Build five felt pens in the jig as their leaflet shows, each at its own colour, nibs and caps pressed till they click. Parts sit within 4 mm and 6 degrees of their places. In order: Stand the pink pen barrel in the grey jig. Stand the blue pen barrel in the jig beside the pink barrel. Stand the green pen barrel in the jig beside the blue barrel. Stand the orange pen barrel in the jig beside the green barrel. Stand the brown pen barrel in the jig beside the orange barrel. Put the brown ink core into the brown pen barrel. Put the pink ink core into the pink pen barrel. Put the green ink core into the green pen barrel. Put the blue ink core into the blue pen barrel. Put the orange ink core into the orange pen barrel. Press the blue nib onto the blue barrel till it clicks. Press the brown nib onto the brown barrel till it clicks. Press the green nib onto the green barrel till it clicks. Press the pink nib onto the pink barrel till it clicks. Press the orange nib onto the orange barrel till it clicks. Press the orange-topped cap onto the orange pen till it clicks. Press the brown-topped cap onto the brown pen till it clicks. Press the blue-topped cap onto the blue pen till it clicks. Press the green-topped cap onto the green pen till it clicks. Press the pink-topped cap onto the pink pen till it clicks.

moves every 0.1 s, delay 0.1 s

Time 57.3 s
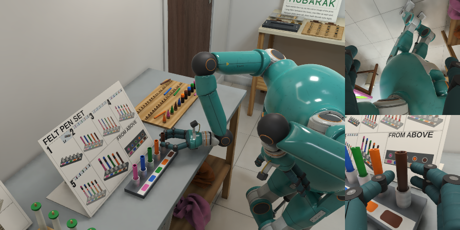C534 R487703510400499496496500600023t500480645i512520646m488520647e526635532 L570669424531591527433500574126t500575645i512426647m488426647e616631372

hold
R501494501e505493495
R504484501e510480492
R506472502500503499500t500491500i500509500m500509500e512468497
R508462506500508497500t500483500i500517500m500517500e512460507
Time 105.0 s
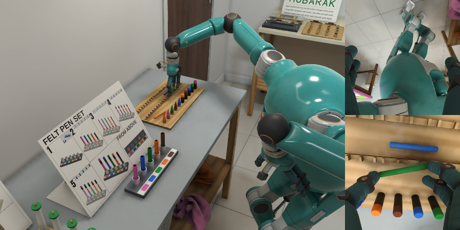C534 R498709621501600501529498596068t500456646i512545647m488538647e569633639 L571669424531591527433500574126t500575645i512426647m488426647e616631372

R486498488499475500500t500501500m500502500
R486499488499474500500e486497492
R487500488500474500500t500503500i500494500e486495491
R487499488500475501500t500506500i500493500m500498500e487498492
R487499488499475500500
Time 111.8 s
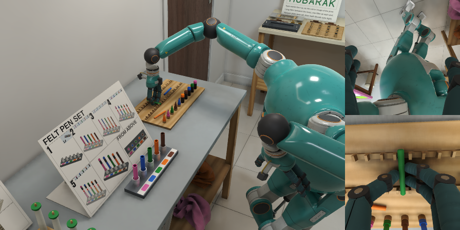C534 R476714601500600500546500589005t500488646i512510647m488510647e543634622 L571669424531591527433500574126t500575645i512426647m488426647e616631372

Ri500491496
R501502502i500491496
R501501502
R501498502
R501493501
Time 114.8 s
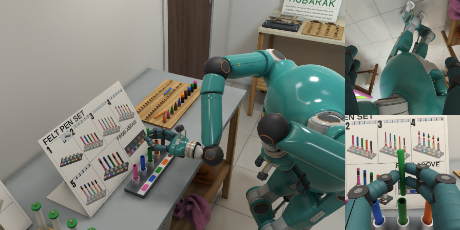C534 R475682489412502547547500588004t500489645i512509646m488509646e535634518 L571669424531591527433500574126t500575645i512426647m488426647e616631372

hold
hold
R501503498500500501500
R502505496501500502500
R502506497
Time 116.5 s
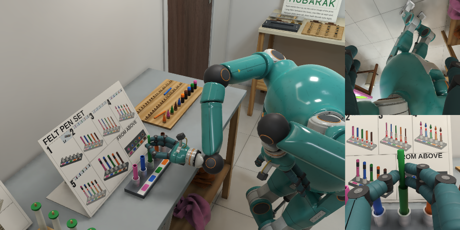C534 R476689487411500546546500589004t500488645i512510646m488510646e536640515 L571669424531591527433500574126t500575645i512426647m488426647e616631372

Rt500497500i500504500m500503500
Rt500496500i500504500m500504500
Rt500495500i500505500m500505500
Rt500497500i500504500m500505500
hold
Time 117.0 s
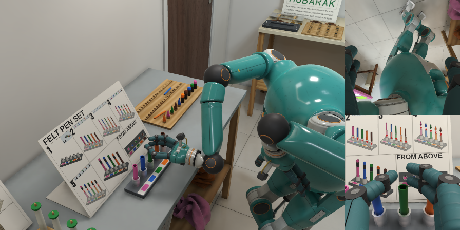C534 R476689487411500546546500589014t500483646i512514646m488514646e536640515 L571669424531591527433500574126t500575645i512426647m488426647e616631372

hold
Ri500501500
hold
R501499501
R507494503
R512489508499500499500t500496500i500504500m500504500e503480503 Le500499500
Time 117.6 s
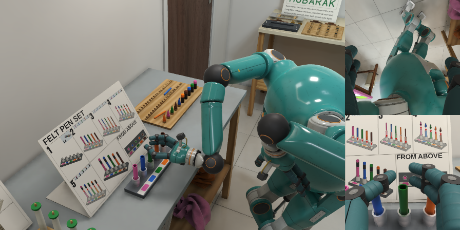C534 R476689488411500546546500589018t500482646i512517646m488517646e536640516 L571669424531591527433500574126t500575645i512426647m488426647e616631372

R512491523498500496500t500487500i500513500m500512500e503466509
R509495540496500492500t500479500i500520500m500520500e496462522
R506500552495500489500t500474500i500526500m500526500
R505502559494500486500t500478500i500522500m500523500
R504503561493500484500m500515500
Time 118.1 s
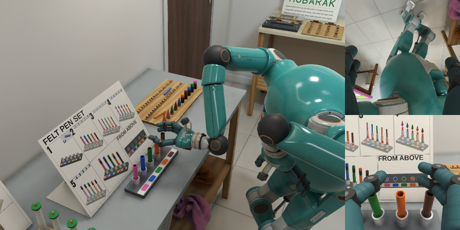C534 R482686503411511545545500589054t500463646i512535647m488535647e534623526 L571669424531591527433500574126t500575645i512426647m488426647e616631372

R504504561492500483500e485475574
R503504561491499481500e492478582
R503504561491499480500
R503503560491499479500
R503503560491499478500
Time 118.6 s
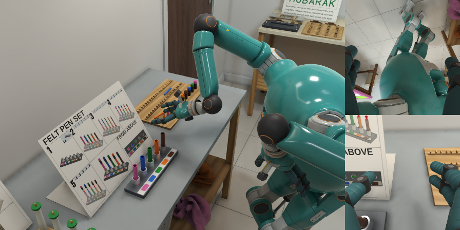C534 R484689536420546538543500590082t500449646i512549647m488549647e529609567 L570669424531591527433500574126t500575645i512426647m488426647e616631372

R503503561491499478500e534497590
R503504560491499478500e541506586
R502504558491499479500e541526581
R501504557491498480500e540539571
R501504560492498480500e539539556
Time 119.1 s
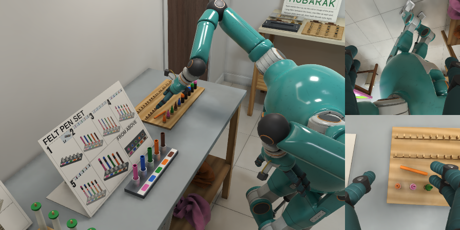C534 R487692569445580524540499592083t500449646i512549647m488549647e548612615 L571669424530591527433500574126t500575645i512426647m488426647e616631372

R501504562493499480500
R501505562493499480500
R501504560494498482500
R501506560495498483500
R501508559495498485500
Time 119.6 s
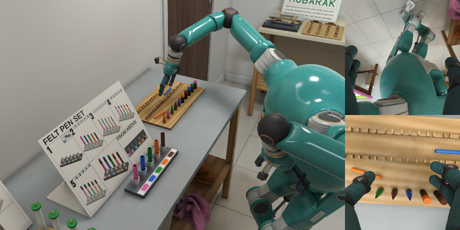C534 R489695602478597509537499593083t500449646i512549647m488549647e565627635 L571669424530591527433500574126t500575645i512426647m488426647e616631372

R501510552496499488500
R501512544497499490500
R501515530499499494500
R501518515500499497500
R500512506
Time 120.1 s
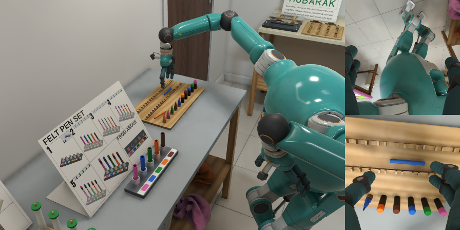C534 R491701628499600501535499594083t500449646i512549647m488549647e565630636 L570669424531591527433500574126t500575645i512426647m488426647e616631372

R500504502
hold
hold
R499507500500501500500
R499515501
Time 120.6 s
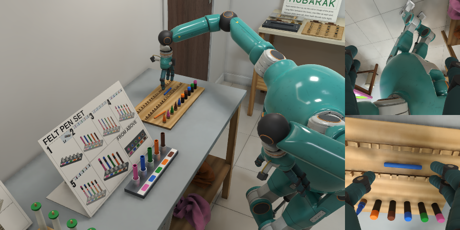C534 R492704629500600501534499594083t500449646i512549647m488549647e564630635 L571669424531591527433500574126t500575645i512426647m488426647e616631372

R500519501500501500500
R500520501500501500500
R500517500
R500513500
R500507500
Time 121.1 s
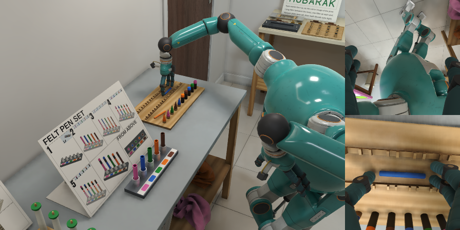C534 R491714630501600501536499593083t500449646i512549647m488549647e562632635 L571669424531591527433500574126t500575645i512426647m488426647e616631372

hold
Rt500506500i500495500m500495500
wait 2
Ri500495500m500495500
Ri500495500m500495500
Rt500501500i500495500m500495500
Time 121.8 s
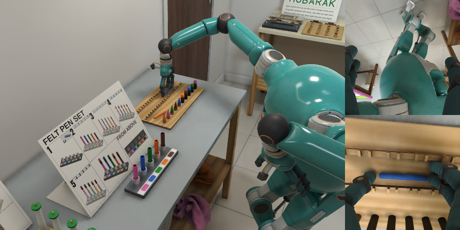C534 R491715629500600501536499593080t500450646i512547646m488548646e561632635 L571669424531591527433500574126t500575645i512426647m488426647e616631372

Rm500495500
Rt500504500i500497500m500497500
Rt500508500i500495500m500495500
hold
hold
Rt500507500i500495500m500495500
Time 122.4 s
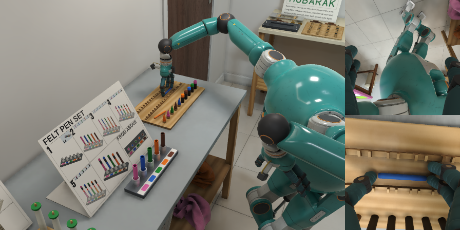C534 R491715629500600501536499593075t500452645i512545646m488545646e561632635 L571669424531591527433500574126t500575645i512426647m488426647e616631372

hold
hold
Rt500507500i500495500m500495500
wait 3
R500499501i500496500m500494500
R500495500
R497489494500496500500t500506500i500496500m500493500
R494487487500491500500
R491490483500484500500t500504500i500499500m500494500
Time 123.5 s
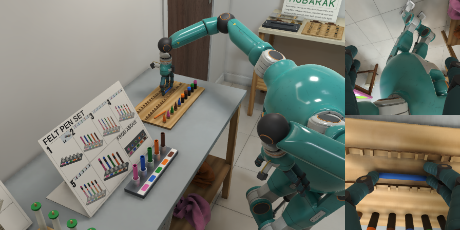C534 R491712629500600501534499594068t500456646i512538646m488544646e561632635 L570669424531591527433500574126t500575645i512426647m488426647e616631372

R490494481500477499500t500503500i500501500m500495500
R490497483500474499500t500502500
R491499485499474500500i500502500m500496500e490498493
R493499485499474500500t500501499e492496493
R493499485500474500500
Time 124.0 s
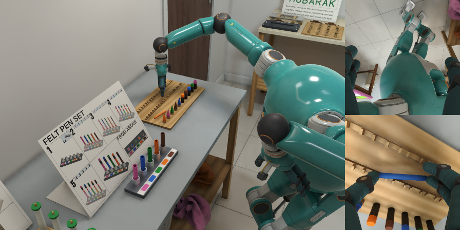C534 R486709620501600501493499600069t500456646i512538646m488544646e556631631 L570669424531591527433500574126t500575645i512426647m488426647e616631372

R493499487500474500500t500503500m500495500
R493499487499474500500t500504500i500499500m500494500
R493499487499474500500
R493500487500474500500m500495500
R493500486500474500500
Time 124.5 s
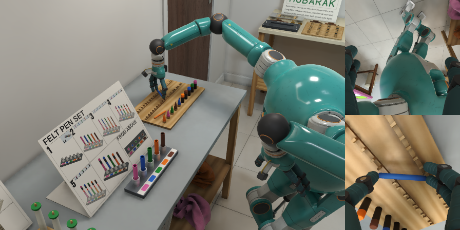C534 R482709612500600500446500584069t500455645i512538646m488544646e551631628 L571669424531591527433500574126t500575645i512426647m488426647e616631372

R493500485499474500500t500503500i500501500m500496500
R492500484499473500500e490499491
R491501484500474500500t500502500e488498489
R491504484500479500500
R493508486500484500500t500503500m500495500
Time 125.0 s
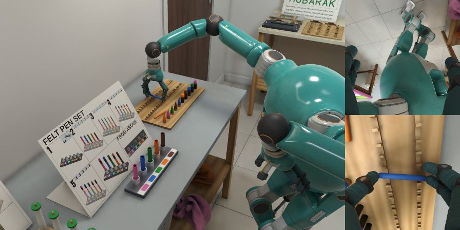C534 R477709604500600500412500548069t500455645i512539646m488544646e546631623 L571669424531591527433500574126t500575645i512426647m488426647e616631372

R496510492500491500500t500504500
R499508497i500499500
R500506500
R500505500
Rm500494500
